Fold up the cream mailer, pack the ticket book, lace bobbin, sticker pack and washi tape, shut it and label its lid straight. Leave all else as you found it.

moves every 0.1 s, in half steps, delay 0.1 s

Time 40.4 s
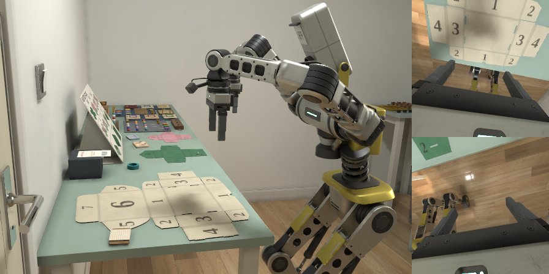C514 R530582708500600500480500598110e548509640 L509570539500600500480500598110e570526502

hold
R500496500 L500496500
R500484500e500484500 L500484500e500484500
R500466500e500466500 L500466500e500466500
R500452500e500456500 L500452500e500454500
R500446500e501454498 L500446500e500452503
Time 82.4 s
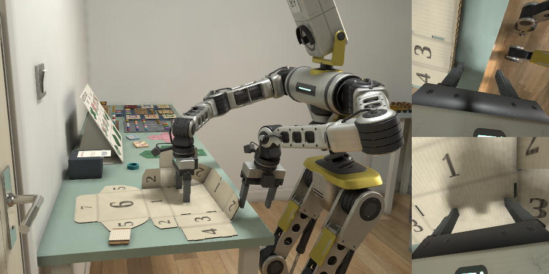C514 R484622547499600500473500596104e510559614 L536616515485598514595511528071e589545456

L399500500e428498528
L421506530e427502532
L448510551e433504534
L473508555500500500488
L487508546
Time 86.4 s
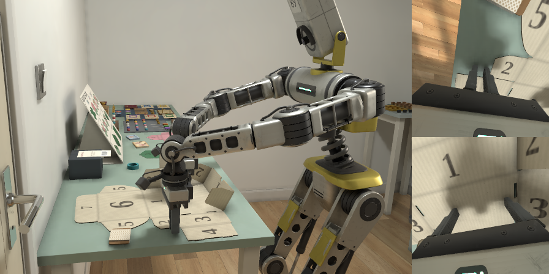C514 R484622547499600500472500596103e510559614 L482622486500600500472500596014e552551484

L492504517
L495498514
L495494506
L495482509508500503500
L493472512516500505500
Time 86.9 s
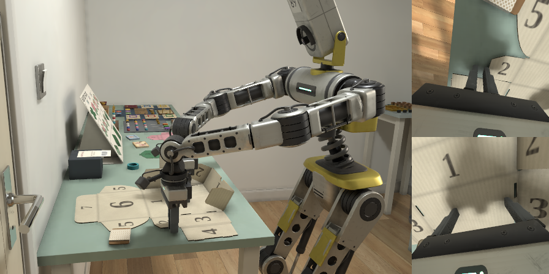C514 R484622547499600500472500596103e510559614 L481621488500600499472500596013e552550484

L493466520524502508500
L489466527530502510500
L486468537533502513500
L485472546535502514500e515500481
L481480554533502513500
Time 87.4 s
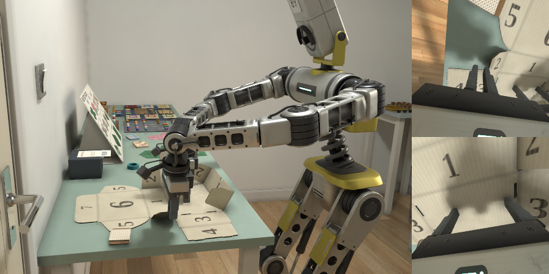C514 R484622547499600500472500596103e510559614 L480612492492598519473480594013e555549479

L480490558531500512500
L480504558521500509500
L482514557508500506500
L483526555495498506500
L482530547487496507500
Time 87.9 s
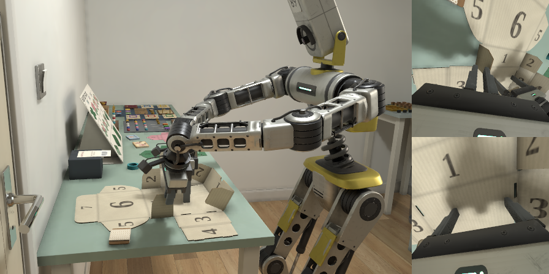C514 R484622547499600500472500596103e510559614 L476609506483591539477458588014e556551478

L487540540478496506500
L489542534475498503500e484494521
L492540524482498501500
L493532512
L496522505
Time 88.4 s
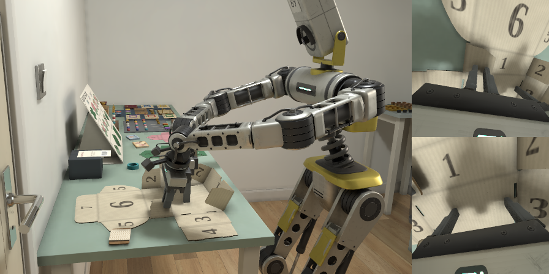C514 R484622547499600500472500596103e510559614 L473617517477595522476472593014e553552483

L498506496501500498504
L506474466498500493500
L517444429493500487500
L526442401485500483500
L536462391480502480500e517460475
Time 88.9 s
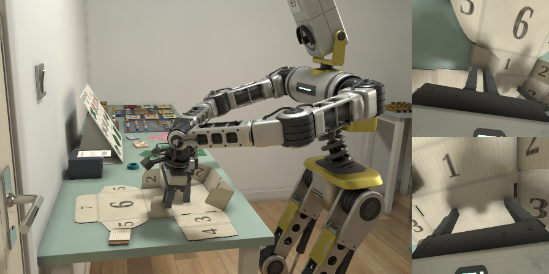C514 R484622547499600500472500596103e510559614 L476611508483597518474478594014e554547479

L556488392477500477500e527470468
L574506398477500477500e536484460
L585522409483500482500e559492447
L589528420492500491500e569498440
L594538431e586506437
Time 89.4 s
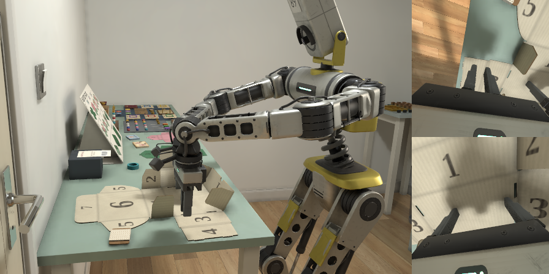C514 R484622547499600500472500596103e510559614 L494610482499600501472499596018e567543467

L591548441e580510448
L557550468500500497500
L519548495
L497534508
L494522508
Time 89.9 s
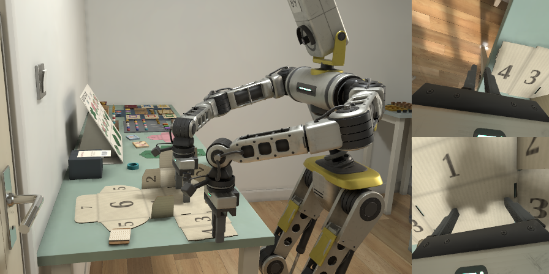C514 R484622547499600500472500596103e510559614 L510621473500600500473500596018e577546461

L491510511
L492504517
L492498514
L495492506
L494476508
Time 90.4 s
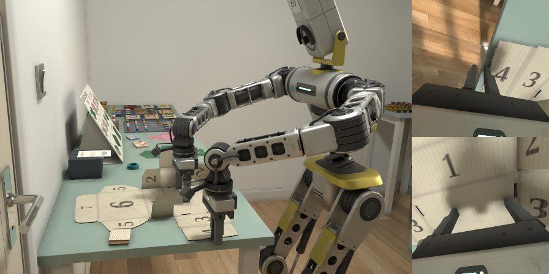C514 R484622547499600500472500596103e510559614 L509622475500600499472501596017e576546461

L492458514
L488446529
L486448537
L493486512
L504530472
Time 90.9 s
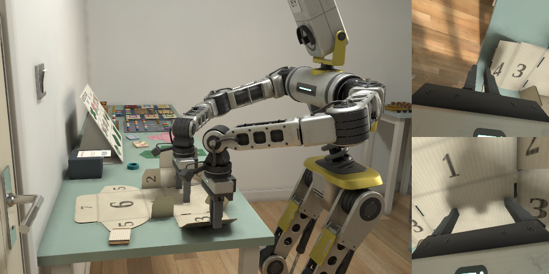C514 R484622547499600500472500596103e510559614 L508610480500600499472501596017e576542461

L506560462e511516496
L503562477
L498542499
L494518511502500501500
L491490515510500503500
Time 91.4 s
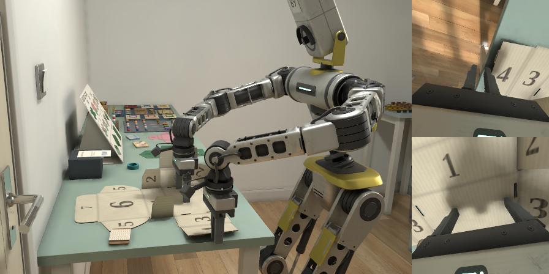C514 R484622547499600500472500596103e510559614 L509621475500600500472500596018e576546461

L491472515521500506500
L489460524533500510500
L486458535539500512500
L484458543535500510500
L481460551528500506500
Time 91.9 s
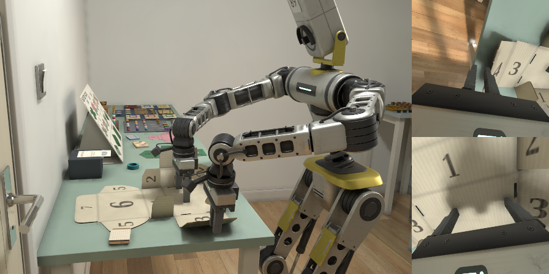C514 R484622547499600500472500596103e510559614 L508614480494598520473479594017e581546459

L479460560
L478460564500500500500e471480511
L478460569490500497500e462470516
L475464572486500495500
L475478574486500495500
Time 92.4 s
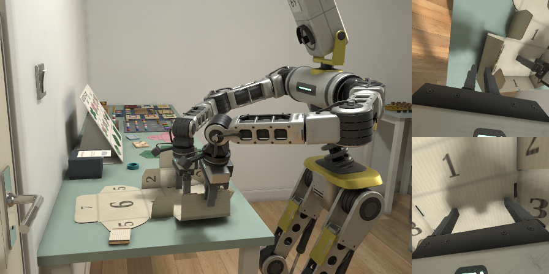C514 R484622547499600500472500596103e510559614 L504602495492596528474471592018e577542461

L475494574488500496500
L475510572
L478522569
L480530555
L485532542
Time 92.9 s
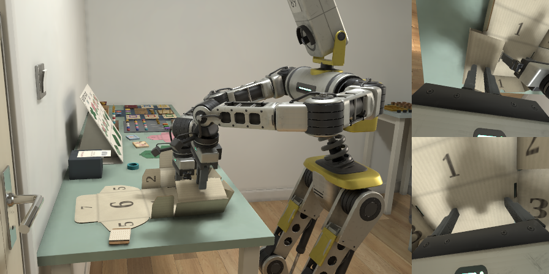C514 R484622547499600500472500596103e510559614 L498601516494598520473479594018e562541471

L490532523
L495526506
L502492481494500495500e502480497
L508450460485500493500
L505412471476502492500
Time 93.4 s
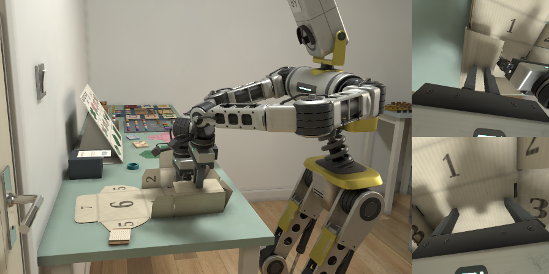C514 R484622547499600500472500596103e510559614 L497602520495598518473481594018e560541472

L499400492470500492500
L496432502478500493500
L496474499
hold
hold
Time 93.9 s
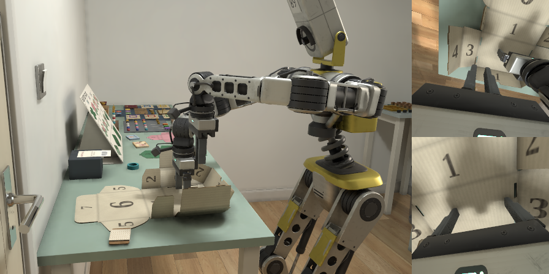C514 R484622547499600500472500596103e510560614 L498584517500600500472500596018e557529476

hold
hold
L495506496
L492508497
hold
L494504498
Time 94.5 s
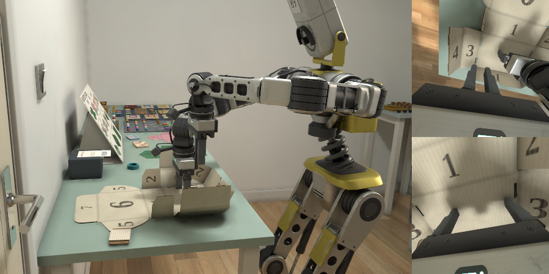C514 R484622547499600500472500596103e510560614 L497585516500600500472500596018e557530477

hold
hold
L480506490500530500515
L463506482500560500530
L459508478500574500500e480504520
L460510479500576500515e483500519
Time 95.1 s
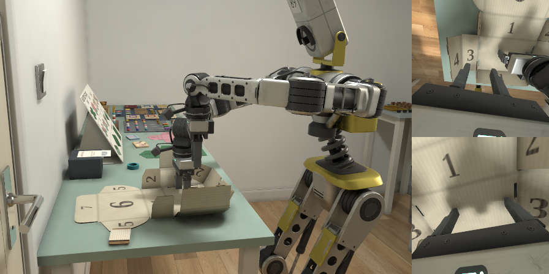C514 R484622547499600500472500596103e510559614 L493585514500600500500500600048e555531479

L462514481500576500500
L462516484500574500515
L462520484500574500500
L465522486500574500515
L468524486500574500500
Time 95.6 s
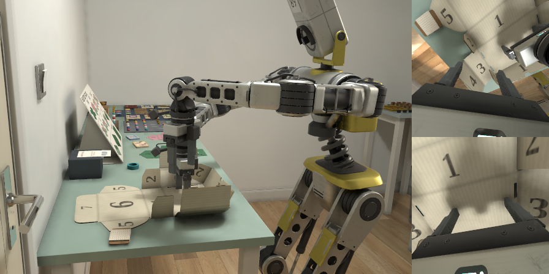C514 R484622547499600500472500596103e510559614 L484588510500600500563500578091e550534485

L468528486500574500511
L469536488500568500500
L472548491499556502500e484518523
L473584492499532502500e484536528
L478616493500512500500e483556535
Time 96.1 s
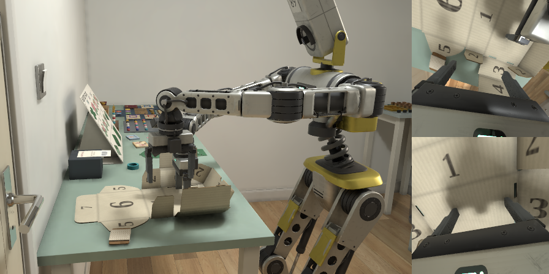C514 R484622547499600500472500596103e510559614 L476597507500600500595500530104e546540492

L490610497502502494500
L503578500503500490500
L516542505
L524518506
L516502502
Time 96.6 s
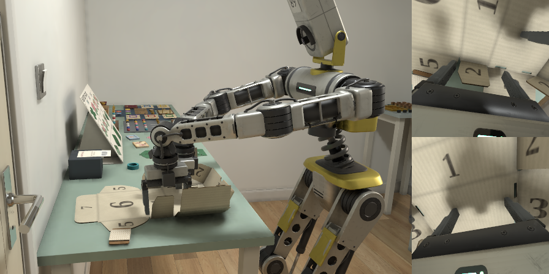C514 R484622547499600500472500596103e510559614 L477617507505600501596495528104e544549497

L510496503
L511488506
L516478505
L522472507
L528472509502500494500
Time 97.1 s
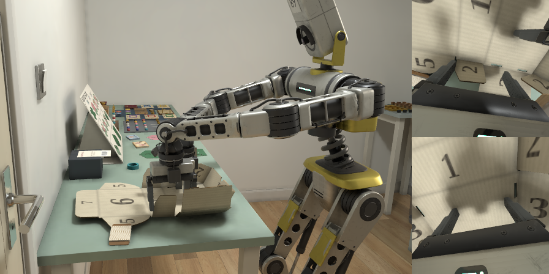C514 R484622547500600500472500596103e510559614 L479614508503600501596497528105e547547491

L535472510503498490500
L540472511503498487500e514478478
L546478513505500481500e508482486
L546486513507500478500
L543494513508500476500
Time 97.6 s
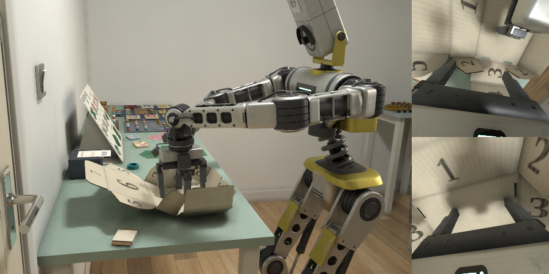C514 R484622547499600500472500596103e510559614 L488604510509600502595491529105e550541484

L541500512507500478500
L540510511505500481500
L537518508504500485500
L534528506498500499500
L529536505496500512497
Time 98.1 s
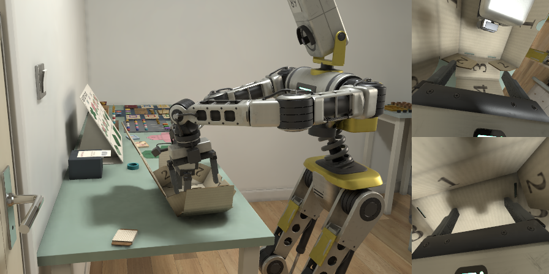C514 R484622547499600500472500596103e510559613 L496602513518598506594481529104e552541482

L520538503496500515500
L507534500498500509480
L497532498498500503500
L492532497498500503487
L490534497498498506500
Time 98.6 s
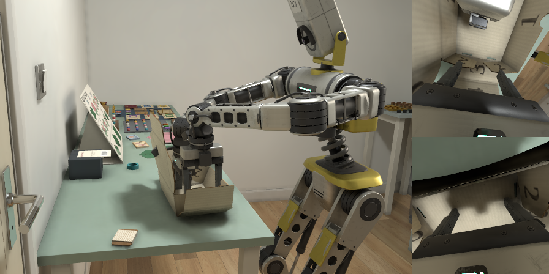C514 R484622547499600500472500596103e510559613 L499605514504600501596496529067e557542475

L490532497497498508500e500506500
L492534497e499502502
L497534498501500498500e499508502
hold
hold
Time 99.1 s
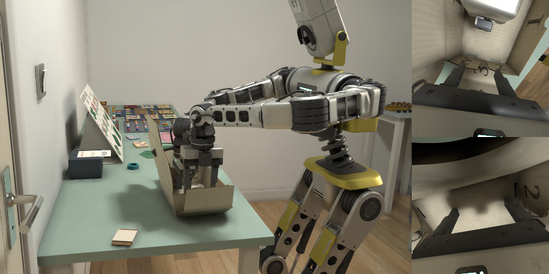C514 R484622547499600500472500596103e510559613 L498605514497600499595503530066e558541475

hold
R502484504500502497488 L501536498500500493495
R505436506500502497471 L501538498502500491489
R504394508
R505386516500502500477e481440528 L501536498502500491495
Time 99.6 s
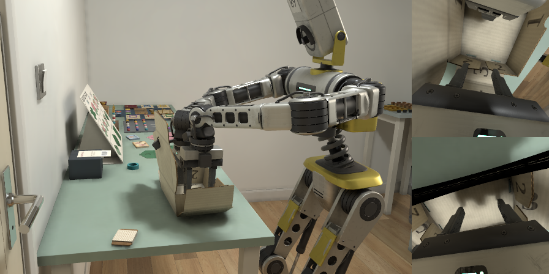C514 R485613548500600499472500596074e509557615 L498606514498600499595502530054e558541474

R498392539 L501538498
R492400560501500498486
R483428578 L500536497502498494500
R476460587501500498490
R466484600
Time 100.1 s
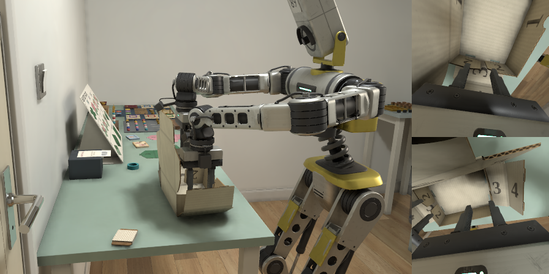C514 R483587565499600499473500596028e504544633 L498606514499600500595501531046e558542475

R459494609501500498491
R456500613
R457508608501500498495e518498585
R458534597e521506574
R463564578e520520556
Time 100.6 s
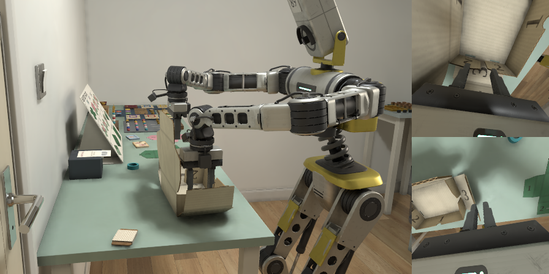C514 R473588594499600499473500596014e508545656 L498606514499600500595501531046e558541475

R478596539e515536529
R492602497
R507562455
R514508433500500500516
R515472428
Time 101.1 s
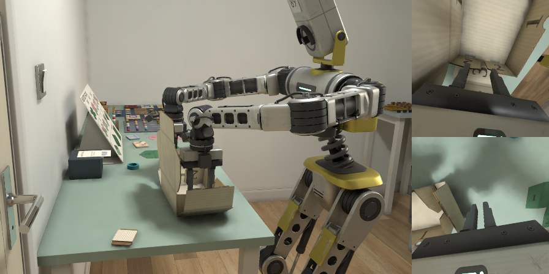C514 R473605593500600500473500596019e509552657 L498606514499600500595500531046e558541475

R513462437500500500522
R511464446
R511474450501500498518
R508488453
R508498453498500499506
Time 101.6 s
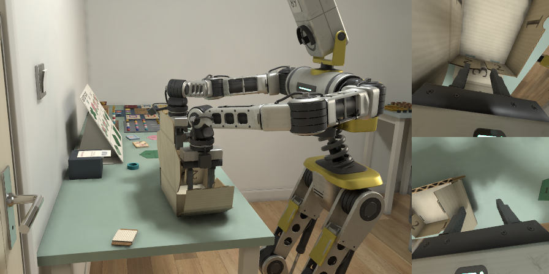C514 R477596577500600500473500596070e506549643 L498606514499600500595501531046e558541475

R507510455
R507520455500500500504e497500465
R506528462
R504532468
R503536477
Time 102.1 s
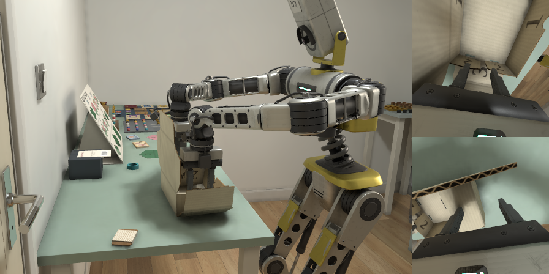C514 R480599568499600500473500596079e505549636 L498606514499600500595501531046e558541475

R502538481
R500540487
R498540493
R496538499
R494536501501500498490
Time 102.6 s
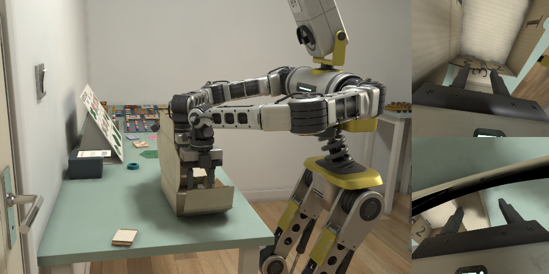C514 R481608565499600499473501596080e506554633 L498606514499600500595501531046e558541475

R496536495
R498536486500500503472
R497534485500500523500
R490528493499500547491
R483520499500496563500
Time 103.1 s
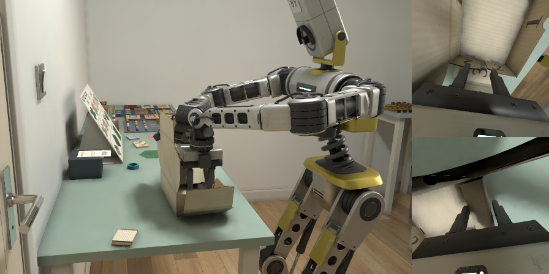C514 R481616563488599499473497596043e507557632 L498606514499600500595501531046e558541475

R479510501498494569497e500498523
R476506502498492569500
R477504500499492560490
R482504504499496537488
R489508504500500513490
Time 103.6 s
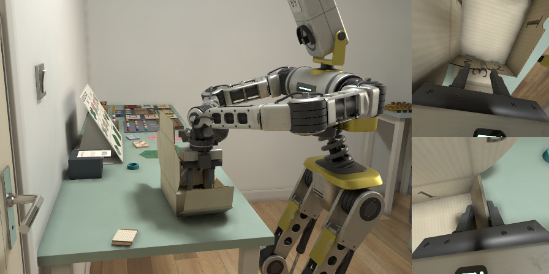C514 R476616564436577494472484595032e507559637 L498606514499600500595501531046e558541475

R493510510502502501490
R494510508503504500490
R494508508504504501490
R495506504504504501490
R493506502504504501491
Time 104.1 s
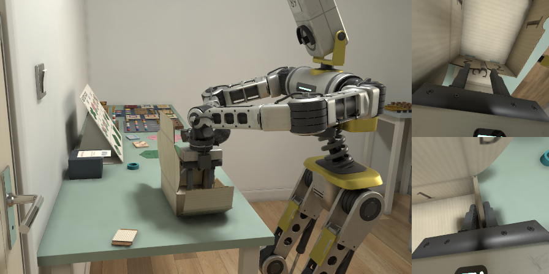C514 R476616566435575492471486595016e508559640 L498606514499600500595501531046e558541475

R493508500506504502492
R493508500509504502492
R493508500509504502493
hold
hold
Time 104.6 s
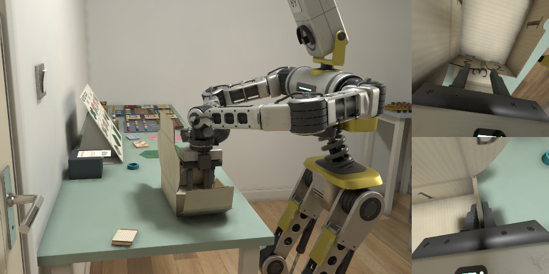C514 R476616566436576490471488595014e508559641 L498606514499600500595501531046e558541475

R492508501510506503511
hold
hold
R494506501 L499536494497500500500
L498536493495500506500
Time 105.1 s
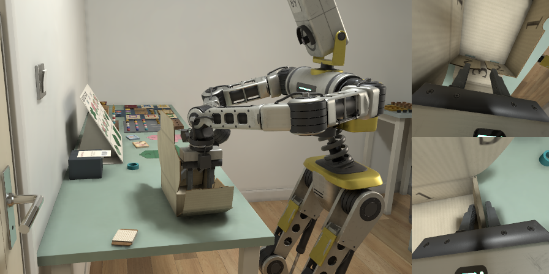C514 R476616566435575494472484595025e508559639 L498606514498600499595502531047e558541475

hold
L499536494500500500500
hold
R494506501503500500475
hold
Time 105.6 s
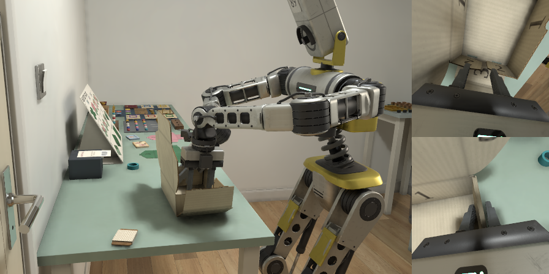C514 R476616566434575494473484595021e508559639 L497606514493600498595507531046e559541474

R494506498
hold
hold
hold
R493516502512506504507
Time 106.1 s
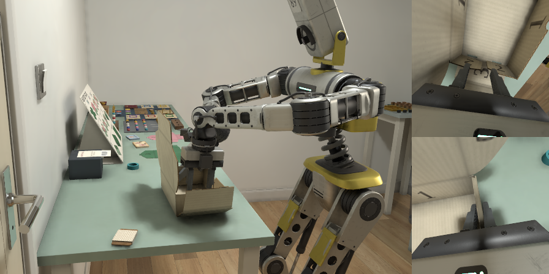C514 R476616566436576490471488595013e508559641 L497606514493600498595507531046e559541474

R493524502
R493528502512504504507
R494534501510504503507
R494540501510504500507
R494544501510504500507
